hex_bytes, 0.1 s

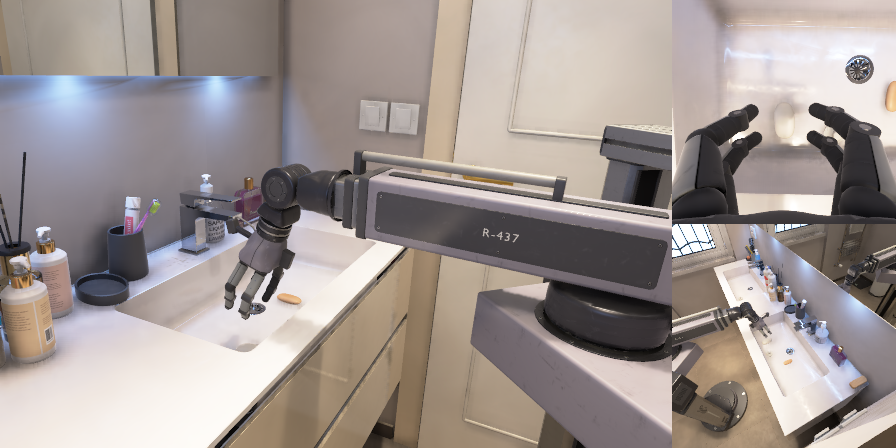R -146 428 819, -30 94 13, 38 -1 93, 56, tips 19 -36 147, 18 36 147, -18 36 147, -18 -36 147. Camera 1260, 1 31 95, 100 -5 0

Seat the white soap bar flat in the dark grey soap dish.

7E88008438008008008D6800800800800800800800800800800800800
